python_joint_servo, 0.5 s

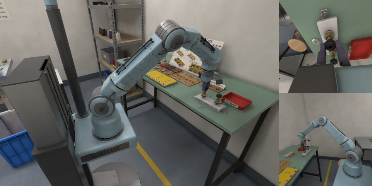R joints 16 43 25 83 -39 69 -107, 645 -15 938, 0 -1 -100, 98 20 0, 24. Torso joints 483. Base. Camera 24 -607 1386, 29 81 -52, 93 -36 -3
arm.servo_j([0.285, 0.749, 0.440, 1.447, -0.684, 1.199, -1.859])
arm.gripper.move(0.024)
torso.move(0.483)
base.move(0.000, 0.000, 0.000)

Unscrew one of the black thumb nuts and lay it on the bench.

arm.servo_j([0.380, 0.804, 0.601, 1.412, -0.838, 1.271, -2.672])
arm.gripper.move(0.014)
